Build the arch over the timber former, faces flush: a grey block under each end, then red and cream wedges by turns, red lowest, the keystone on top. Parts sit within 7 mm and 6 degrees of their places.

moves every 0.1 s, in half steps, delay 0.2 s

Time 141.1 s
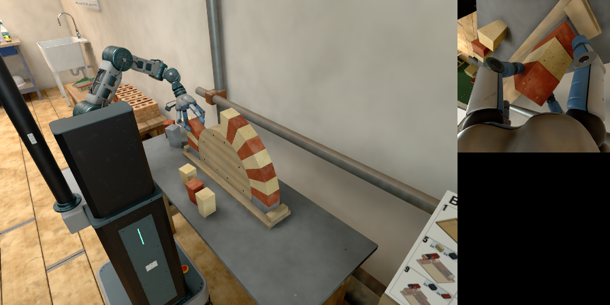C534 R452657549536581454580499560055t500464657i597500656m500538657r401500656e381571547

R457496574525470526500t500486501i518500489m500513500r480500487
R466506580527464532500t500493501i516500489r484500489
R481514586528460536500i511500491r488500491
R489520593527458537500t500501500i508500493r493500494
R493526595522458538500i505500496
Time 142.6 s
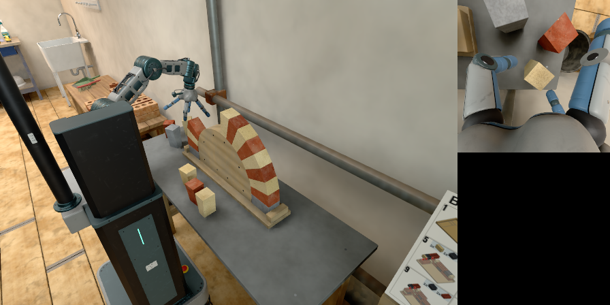C534 R432670612476597499501501600088t500447657i624500638m500553657r376500639e410587557

hold
hold
hold
R502516499
R500534497
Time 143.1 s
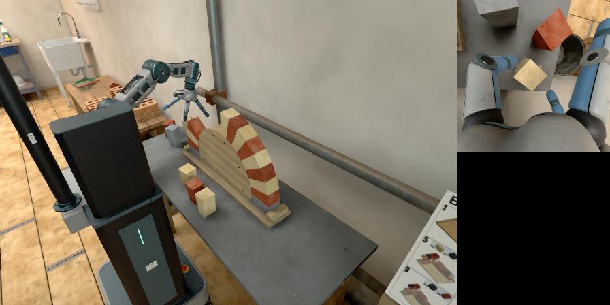C534 R430672616473596499498500600088t500447657i624500638m500553657r376500639e415591559

R499544498
R500542500
R501532502
R500522500
R500510500
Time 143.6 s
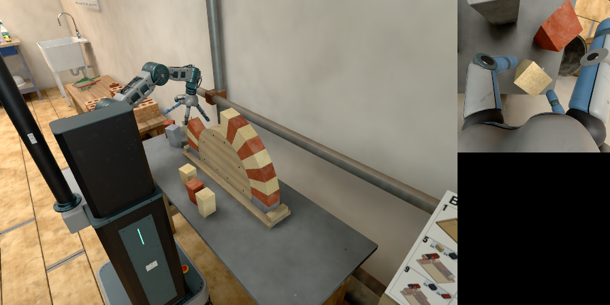C534 R430680615472596500498500600088t500447657i624500638m500553657r376500639e414594560

R500504500
hold
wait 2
Rt500512500m500488500
hold
Rt500512500m500488500
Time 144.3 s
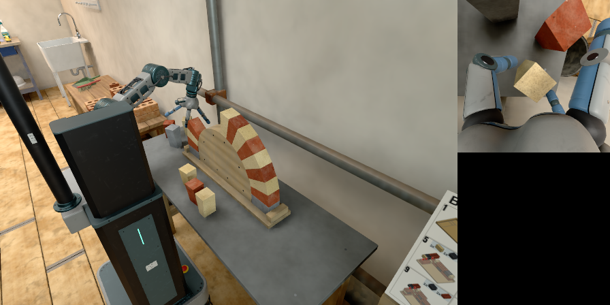C534 R431683615472596500498500600087t500447657i624500638m500553657r376500639e414596560

Rt500512500m500488500
Rt500505500m500495500
Rt500508498i499500501m500487497r501500501
Rt500517492i496500504m500472488r504500503
Rt500528486i493500506m500457476r507500506
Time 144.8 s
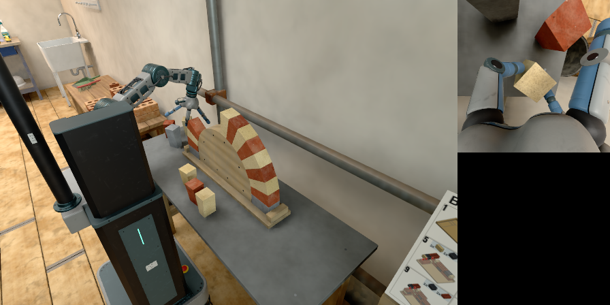C534 R431683615472596500498500600056t500464658i624500638m500538658r376500639e414596560

R500494500t500529485i493500506m500456474r507500506
R500486497t500529486i493500506m500455474r507500505
R504466489499504496500i493500505r507500505
R509438475500510487500i493500505r507500505e453452479
R515414460498518478500i494500504r507500505
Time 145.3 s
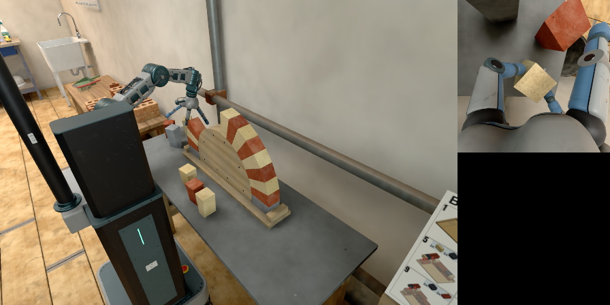C534 R431682615473596500498500600051t500466656i616500645m500536657r385500646e413594560

R518404445495524471500i493500505r507500505
R524404433493528468500i493500504r507500504
R525406427491528466500
R522408424490530465500i499500500r502500501
R520410421489530466500i497500501r503500501
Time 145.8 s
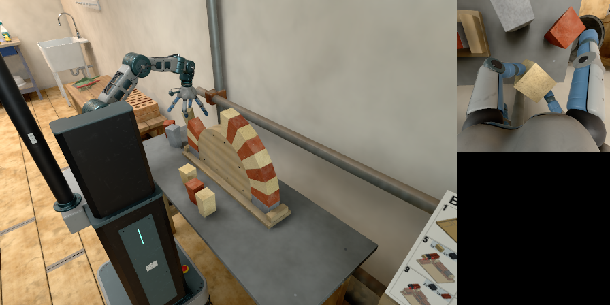C534 R436663604491600501515500599051t500466656i607500652m500536657r394500652e396579551

R517410421488530469500i496500502r503500502
R517410421488528469500t500528487i494500503m500455473r503500502
R518414422487528470500i495500503r503500501
R517418421485528468500r501500500
R516430424485528471500
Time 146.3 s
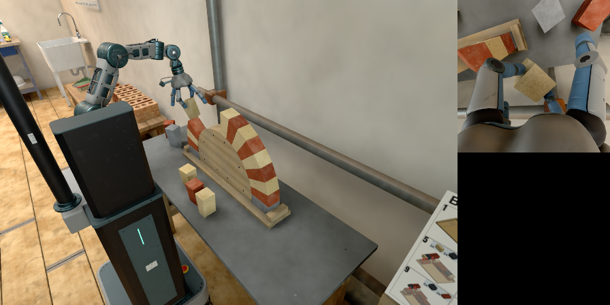C534 R442640584519598493541499591051t500466656i601500654m500536657r399500655e378565542

R516446426483528475500r502500501
R514468440485526481500
R512488460487518487500i501500499
R507496479491510492500
R504498492
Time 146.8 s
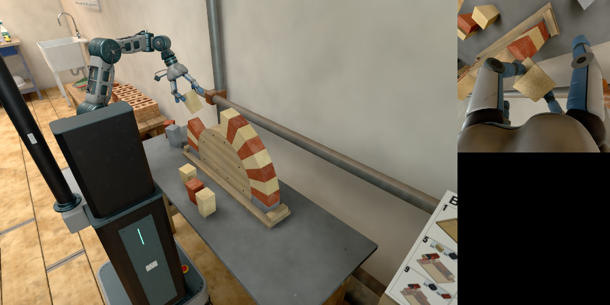C534 R447624565537590476561497579051t500466656i598500656m500536657r402500656e374561539

Ri499500500
R499498498
hold
R499498498499502498500
R502500493498504497500
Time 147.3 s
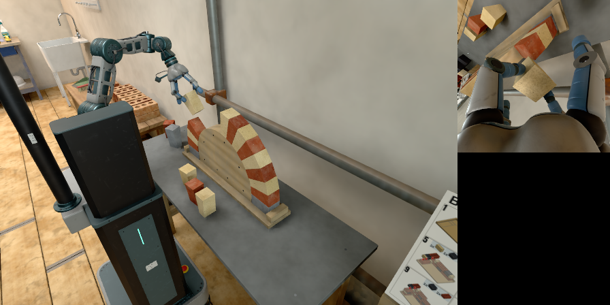C534 R448624562538588471564497577051t500466656i597500656m500536657r403500656e375561541

R505506483496508495500
R511518466492518493500
R517532451487526490500
R524548443485526491500
R524556446488522494500
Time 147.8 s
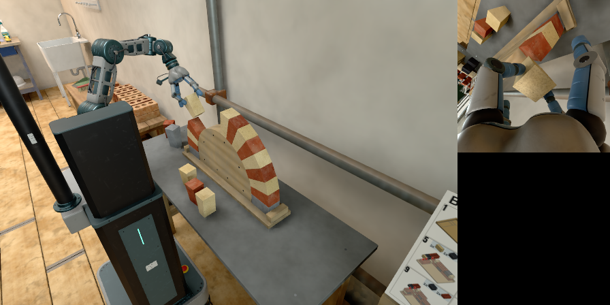C534 R450627557538585464571498570051t500466656i597500656m500536657r403500656e376562542

R518544458492514496500
R512528473
R505524483496500495500
R503526490495498494500
R499526496495498494500
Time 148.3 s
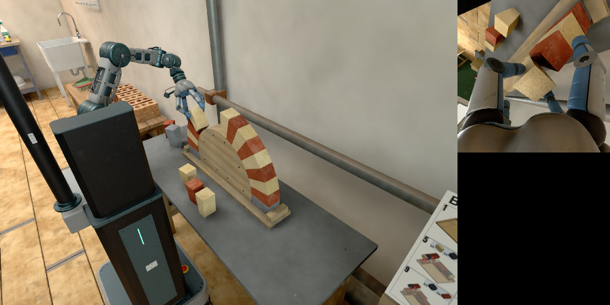C534 R455640545537579452580499560051t500466656i597500656m500536657r403500656e381566544

R497524502496498495500
R495518504
R495510507
hold
hold
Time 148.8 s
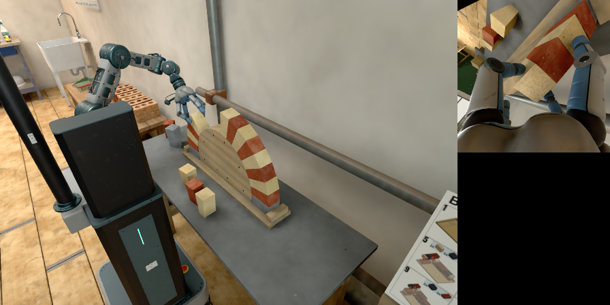C534 R455645545540577450580498561051t500466656i597500656m500536657r403500656e381568545

R498506504t500521491m500464481
R495506507t500507498m500487496
R490504516501500502500t500499500m500501500
R479504529502500503500t500497500m500503500
R457502552509504505500t500495500m500505500
R437502565519510508500t500483501i513500493m500516500r487500493
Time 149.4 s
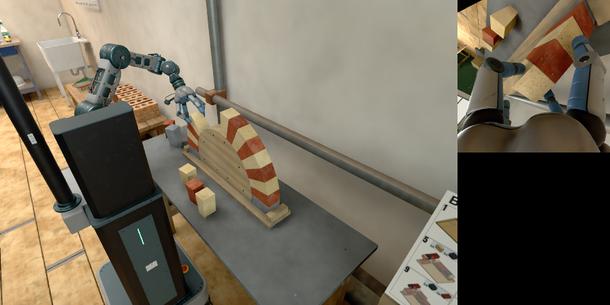C534 R454645546539577450580499560055t500464656i597500656m500538657r403500656e380568546

R421506567530516509500i515500492m500517500r480500488e455498492
R415514567538520513500i519500488m500511500r481500487
R415522564544524517500i516500489m500504500r485500489
R424526562542524518500i512500491r491500492
R431528561539524518500i508500494r494500495
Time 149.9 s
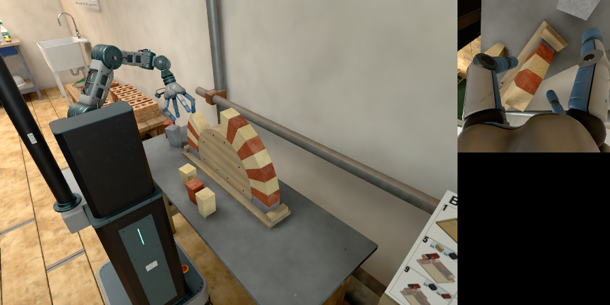C534 R433649565525591468588492547088t500447657i616500645m500554657r383500644e370568543

R435528563536522517500r497500497
R438530561535524516500i502500498
R438530561534526514500
R434530562537528512500
R431530564540528512500
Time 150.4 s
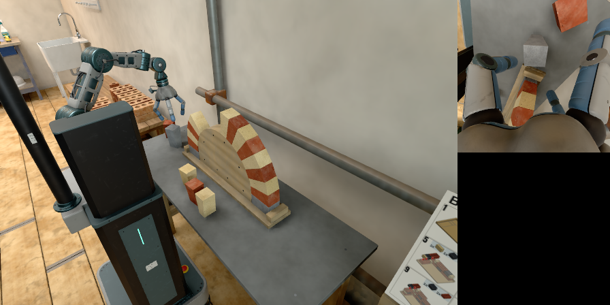C534 R415657582509599494597493523089t500447657i624500639m500554657r376500639e364569535

R437532569546528510500
R448536573551526511500
R466540577555522508500
R488542578555516505500
R510546581548510503500
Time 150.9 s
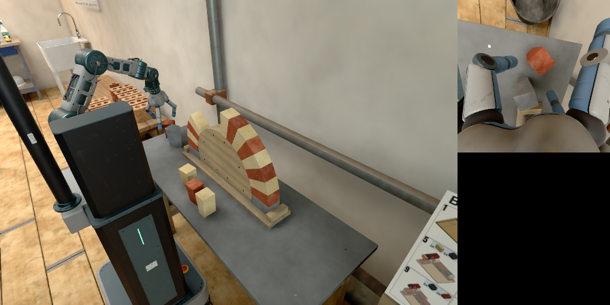C534 R401666602504595532600497497089t500447657i624500638m500554657r376500638e361569530

R526546579537506502500e541554529
R527536560521502501500
R520522538511500501500
R514510517
hold
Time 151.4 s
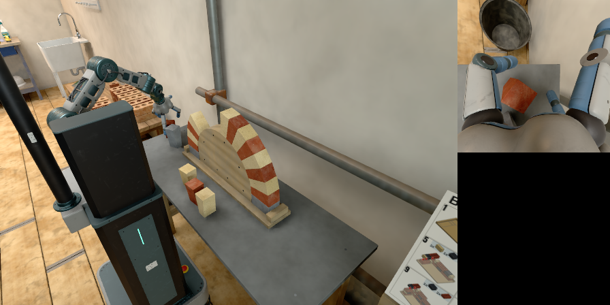C534 R404675619504584555600500492089t500447657i624500638m500554657r376500638e368578535

R500500500502500499500
hold
hold
R499516483
R497532464
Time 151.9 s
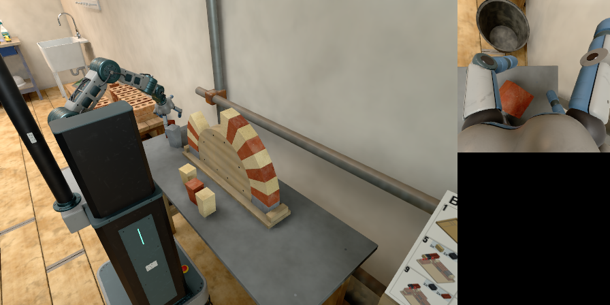C534 R405676620504583556600500492089t500447657i624500638m500554657r376500638e369580537

R495540455500498500500
R497540457
R498534466
R497524477
R499512488
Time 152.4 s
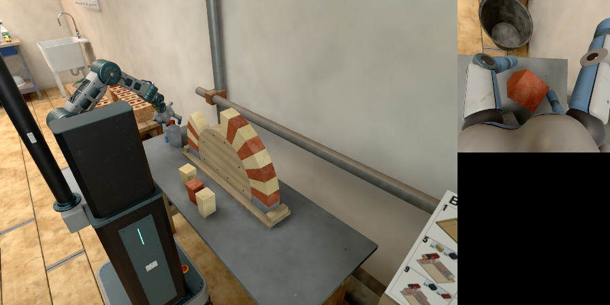C534 R405685610504583556600500493089t500447657i624500638m500554657r376500638e371581533

hold
hold
hold
Rt500506500m500494500
Rt500512500m500488500
Rt500512500m500488500
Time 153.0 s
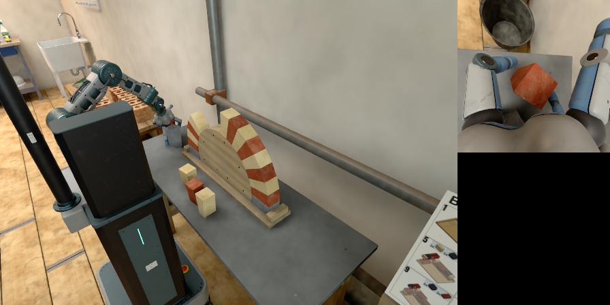C534 R404686609504583556600500493087t500448657i624500638m500553657r376500638e372582533

Rt500512500m500488500
Rt500512500m500488500
Rt500502499m500496499
Rt500511496i498500502m500482494r502500502
Rt500522490i495500504m500466484r505500504
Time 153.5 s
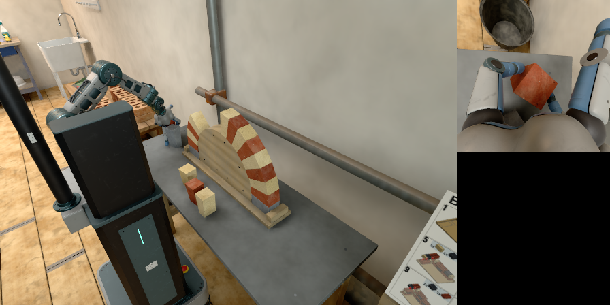C534 R404686609504583556600500493055t500464658i624500638m500538658r376500638e372582533

R500498500t500530485i493500506m500456474r507500506
R499490498t500529486i493500506m500457475r507500506
R496478498498500501500t500529486i493500505m500456475r507500505
R485452494494502502500i493500505r507500505
R476426486491504505500i493500505m500456474r507500505
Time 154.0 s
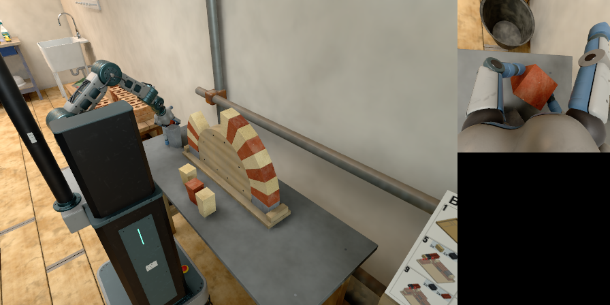C534 R404686609504583556600500493051t500466656i617500644m500536657r383500644e372581533

R469402471483504508500i493500505r507500505
R474390457477502510500i493500505r507500505
R491390443477496510500
R514400430476490508500i498500501r502500501e489466463
R541410422477482506500i502500499r498500498
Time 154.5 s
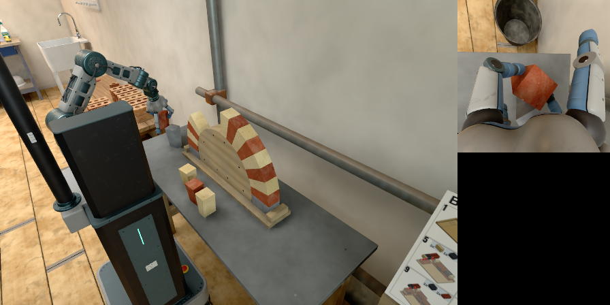C534 R398662600499590543599506491051t500466656i606500652m500536657r394500652e361566524

R557418417478478504500
R566426415480476503500i500500499r501500501
R571434412481476502500i501500499r506500503
R570436407480476500500
R568438406479478499500i496500502r501500500
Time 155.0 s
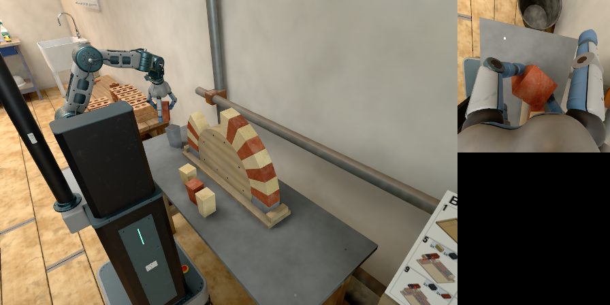C534 R410643580491596526599508506051t500466656i606500652m500536657r394500652e364562519

R564438404478478497500r502500501
R562440404478478497500i495500503r504500502
R560442402476478496500i495500502r504500502
R561448406475478494500
R558462419478478492500
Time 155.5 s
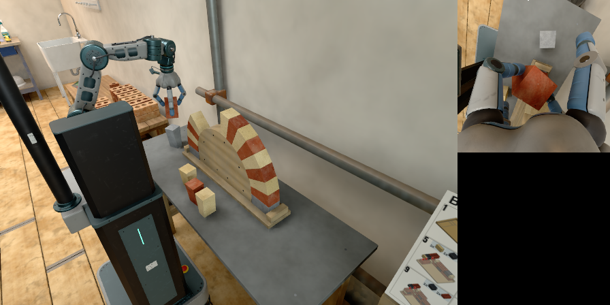C534 R427628556490599506597508525051t500466656i603500654m500536657r400500655e373560518

R553476435481478489500t500528487i497500501r502500500
R542488457487482490500
R527496476492486493500
R514500492
R505498496
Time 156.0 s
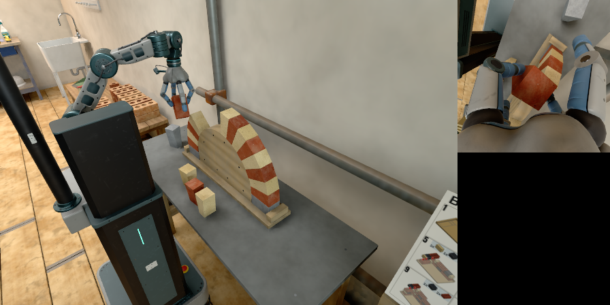C534 R440621539498600491591506541051t500466656i598500655m500536657r403500656e381567515

hold
hold
hold
R508500497499496498500
R518504494496492495500
R538514493497484492500
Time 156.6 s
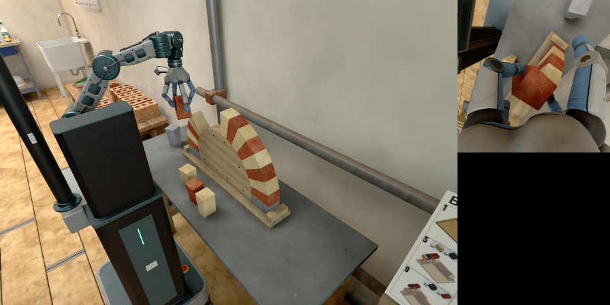C534 R441621538499599490590506542051t500466656i598500655m500536657r403500656e383569515

R555526492497478492500
R568536495498478491500
R568540500499482493500
R552530502499488496500
R534520501
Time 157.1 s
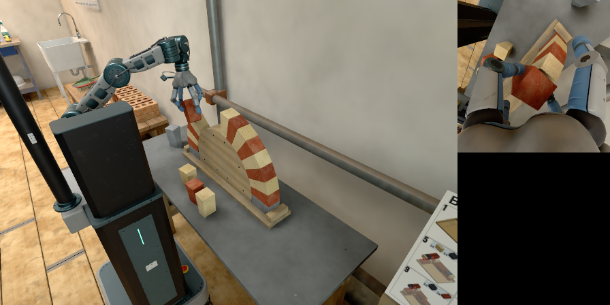C534 R455628536507599488582501557051t500466656i598500655m500536657r403500656e395581516

R514520499497498492500
R503526498494500489500
R496526501495500491500
R495522504498500494500
R495516507498500497500
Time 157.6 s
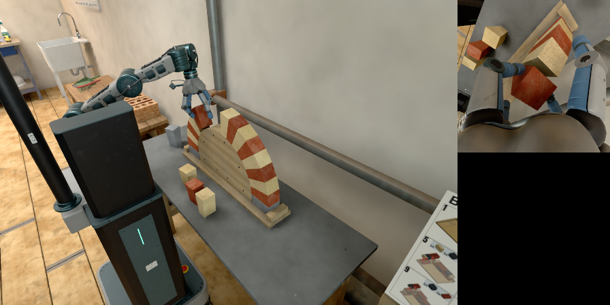C534 R461635536511598486580499560051t500466656i598500655m500536657r403500656e399590517

R493510508
hold
hold
R498504504t500522491m500465482
R500502503501500502500t500507498m500487496
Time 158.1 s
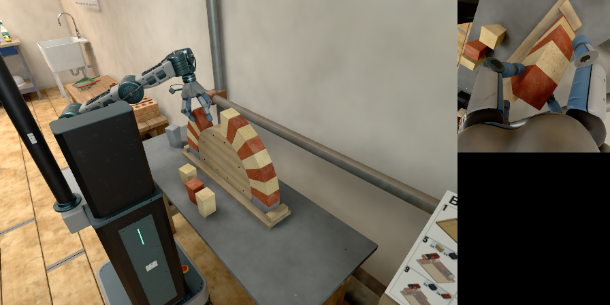C534 R461639537515598484580498560051t500466656i598500655m500536657r403500656e399595517

R506492495t500499500m500501500
R513480485t500497500m500503500
R522460463504504505500t500495500m500505500
R524448440506506508500t500483501i512500494m500516500r487500493
R513456419511506514500i518500490m500518500r483500491
R495472402516506518500t500489501i515500491r479500488
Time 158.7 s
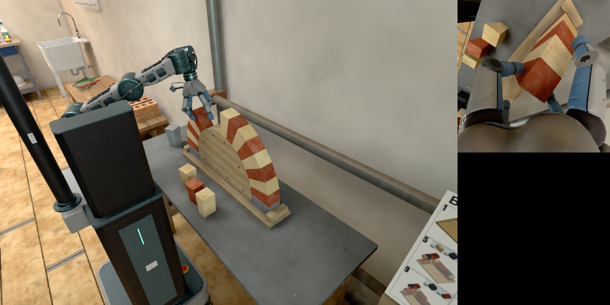C534 R464633532512598486581498558062t500461656i598500655m500541657r403500655e401587515

R482492387519502521500i514500490m500505500r487500491
R479512376523494523500i511500491m500499500r489500491e511440443
R485534374523490523500i509500493r493500494
R494550375523490523500
R502564382524492522500i503500498
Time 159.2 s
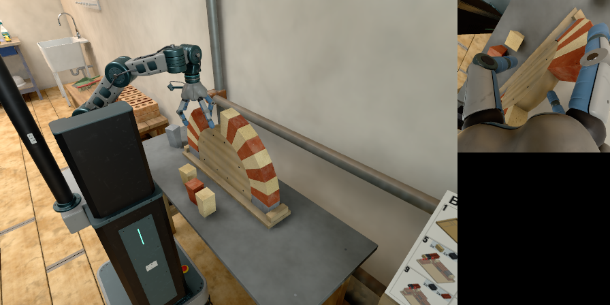C534 R461629508497600499581503558090t500447657i618500643m500555657r381500643e400572503

R511574387525494519500r499500499
R519582394525496519500
R522586399525498519500
R525588402528502519500
R524586405526504517500
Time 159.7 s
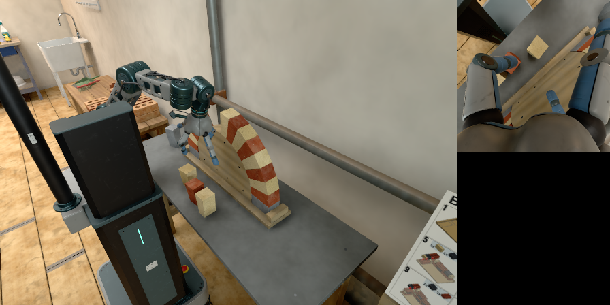C534 R462646478478595520576504565088t500447657i624500638m500554657r376500638e419575484

R521582407524506514500
R515574415517506509500
R509554434511504504500
R505532458
R502514480
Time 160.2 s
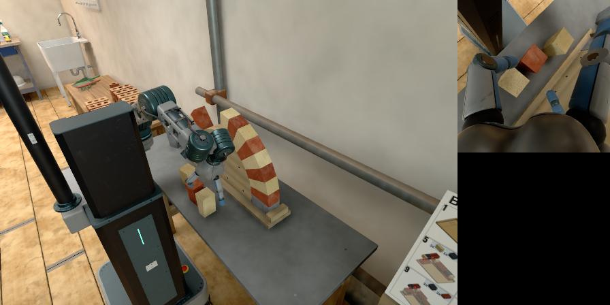C534 R468668455464584542577501564088t500447657i624500638m500554657r376500638e441588455

hold
hold
R502500499
hold
R502510499
